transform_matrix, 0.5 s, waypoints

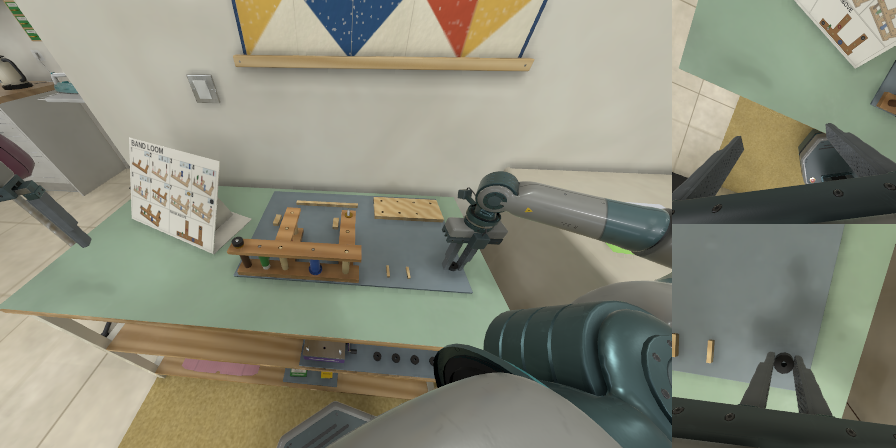R 312 -527 46, 0 1 -100, -51 -86 -1, 29. L 631 335 252, 0 0 -100, 0 -100 0, 128. Base. Head -28 43. Camera 124 -39 583, 64 -34 -69, -47 -88 0
right matrix: 0.860 -0.511 0.001 0.312 -0.511 -0.860 0.006 -0.527 -0.002 -0.006 -1.000 0.046; gripper: 0.029
left matrix: 1.000 0.001 -0.002 0.631 0.001 -1.000 0.000 0.335 -0.002 0.000 -1.000 0.252; gripper: 0.128
base: 0.000 0.000 0.000
head: -0.488 0.756

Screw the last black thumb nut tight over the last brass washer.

right matrix: 0.981 -0.193 -0.002 0.409 -0.193 -0.981 0.006 -0.452 -0.003 -0.006 -1.000 0.105; gripper: 0.000
left matrix: 1.000 0.001 -0.001 0.632 0.001 -1.000 -0.001 0.336 -0.001 0.001 -1.000 0.252
